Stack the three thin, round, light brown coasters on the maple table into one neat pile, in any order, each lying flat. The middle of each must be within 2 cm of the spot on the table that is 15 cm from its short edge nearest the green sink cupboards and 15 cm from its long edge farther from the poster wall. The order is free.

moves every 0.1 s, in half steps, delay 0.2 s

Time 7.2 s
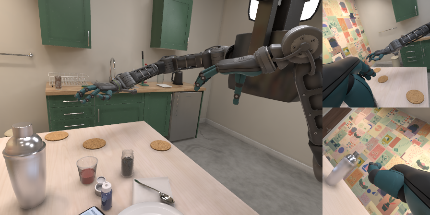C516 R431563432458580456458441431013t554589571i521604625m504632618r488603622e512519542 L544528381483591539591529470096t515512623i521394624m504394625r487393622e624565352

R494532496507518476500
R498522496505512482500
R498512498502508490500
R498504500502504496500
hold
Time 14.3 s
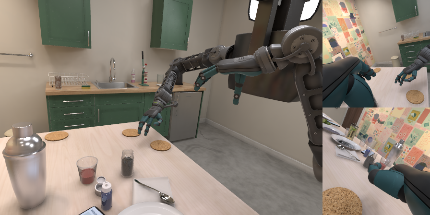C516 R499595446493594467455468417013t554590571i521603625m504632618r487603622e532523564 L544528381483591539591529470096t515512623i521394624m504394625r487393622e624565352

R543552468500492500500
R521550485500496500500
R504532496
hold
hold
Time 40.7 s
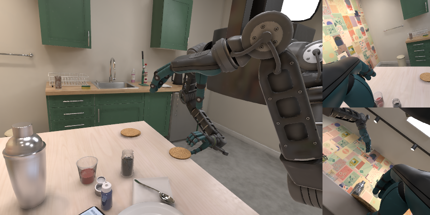C516 R545607438421536450476407471037t515521625i521573625m504572626r487573622e550564536 L513528360483591539591529472096t515512623i521394624m504394625r487393622e593566333

R473500483t500505500i500495500m500494500r500495500
R477500485t500505500i500495500m500494500r500495500
R481500487t500505500i500495500m500494500r500495500
R488500492t500505500i500495500m500494500r500495500
Rt500505500i500495500m500494500r500495500
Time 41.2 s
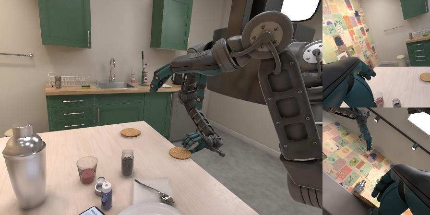C516 R538607434421536450476407471019t515529625i521564625m504563626r487565622e548565535 L513528360483591539591529472096t515512623i521394624m504394625r487393622e593566333

R500494500t500505500i500494500m500494500r500495500
R500486500t500505500i500494500m500494500r500495500
R498476500t500505500i500494500m500494500r500495500
R494468498t500506500i500494500r500495500
R488454496t500503499i500498499m500499499r500492500
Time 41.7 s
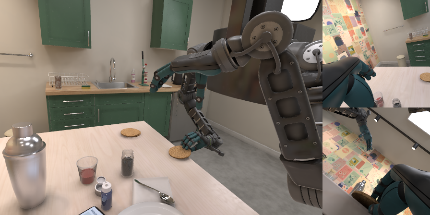C516 R538605433421536450476407471005t515535625i521557626m504554626r487558622e547564536 L513528360483591539591529472096t515512623i521394624m504394625r487393622e593566333

R480440491500502498500t500508497i500496498m500498498
R468424493t501512495i499495497m500496497
R454418498502504498500t501512495i499493497
R433438521502506500500r501497499
R418466545500506500500
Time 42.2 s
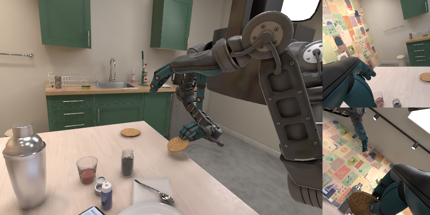C516 R531588432421537452474408471001t516538624i521555625m504553625r487550622e543559542 L513528360483591539591529472096t515512623i521394624m504394625r487393622e593566333

R411488562500508500500t500511497
R409496566500508498500r500499499
R409502566500508498500
R409504566502508498500
R409504566502510500500
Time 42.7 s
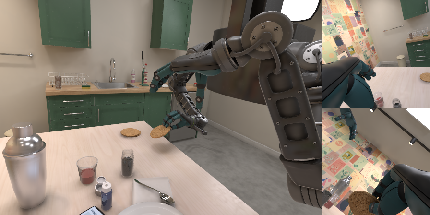C516 R511583445419539456472408472001t516537624i521555625m504552625r488549622e531547549 L513528360483591539591530472096t515512623i521394624m504394625r487393622e593566333

R411504566502510500500
R411504566500508498500
R411504566500508498500
R415506563
R426512555502506500500
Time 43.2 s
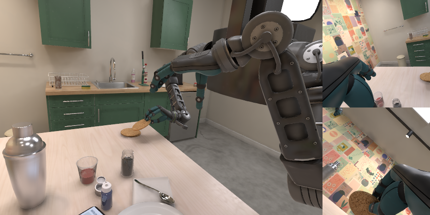C516 R486584464417540462468409473001t516537624i521555625m504552625r488549621e515527555 L513528360483591539591530472096t515512623i521394624m504394625r487393622e593566333

R446520542
R467524527
R486518511
hold
hold
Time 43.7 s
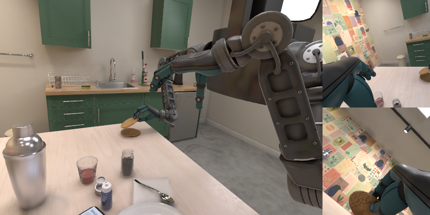C516 R473588474416541465468409473001t516537624i521555625m504552625r488549621e512521555 L513528360483591539591529472096t515512623i521394624m504394625r487393622e593566333

hold
hold
Rt499511496m500498499
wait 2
R502514500
R502526502
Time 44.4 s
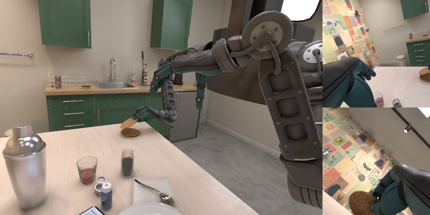C516 R473588474416541465467409473001t515537624i521555625m504553625r487549622e512522555 L513528360483591539591529472096t515512623i521394624m504394625r487393622e593566333

R506534504
R508534506
R510528504
R508520502
R504512502
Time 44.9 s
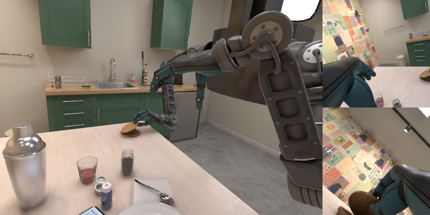C516 R475596475416541465468409473001t515537624i521555625m504553625r487549622e515528554 L513528360483591539591529472096t515512623i521394624m504394625r487393622e593566333

hold
hold
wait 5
R500500502t500506499i500496499m500499500r500499500
Rt500499500i500499500m500499500r500499500
R500502502t500498500i500502500m500502500r500502500
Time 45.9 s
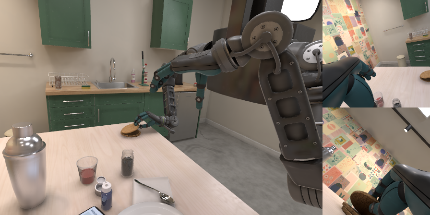C516 R475597475416541465467409473002t515537624i521555625m504553625r487549622e516529554 L513528360483591539591529472096t515512623i521394624m504394625r487393622e593566333

R500504500t500497500i500505500m500505500r500505500
R502504500t500495500i500507500m500509500r500514501
R506502502r500511500
R514502507
R524500511
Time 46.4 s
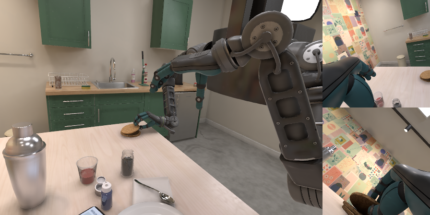C516 R476598475416541465467409473015t515531625i521561625m504561625r487561622e516529554 L513528360483591539591529472096t515512623i521394624m504394625r487393622e593566333

R529496513r500501500
R531488513500500498500
R526472511502500492500t500501500
R520454509505500486500t500502500
R512436508509500480500
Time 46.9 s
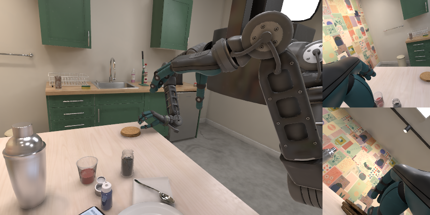C516 R483596478417543465465410472017t515530625i521562625m504562625r487563622e516526555 L513528360483591539591529472096t515512623i521394624m504394625r487393622e593566333

R508432506511500476500
R504454502507500484500
R502484500502500494500
R502500498
hold
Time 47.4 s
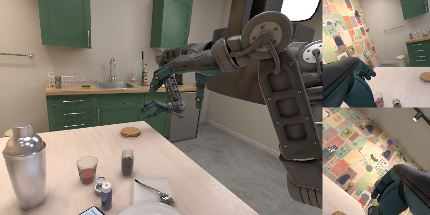C516 R485584480424556468453418467015t516532625i521562625m504562625r487563622e507508554 L513528360483591539591530472096t515512623i521394624m504394625r487393622e593566333

R498496500t499495500i500505500m500506500r500505500
R498484500502496498500t499483500i500517500m500517500r500515500
R498468500502494494500t500472500i500528500m500526500r500522501
R498456502504492490500t500472500i500527500m500521501r500526500
R498450502506490490500t500482499m500517499
